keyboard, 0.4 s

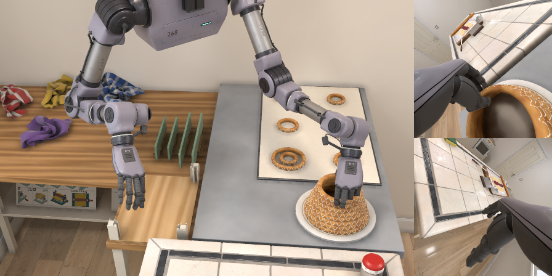R -247 1001 1121, -25 96 -16, 53 0 -85, 96, tips 15 -12 123, 26 105 124, 5 106 125, -16 106 122, -40 102 103. L 379 1129 1215, 0 100 1, 24 -1 97, 20, tips 15 -29 124, 22 -64 125, 5 -65 125, -11 -40 63, -27 -38 56. Base. Camera 1253, -2 59 81, 100 3 0

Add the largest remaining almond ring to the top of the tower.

L> r6 little 0 0 1
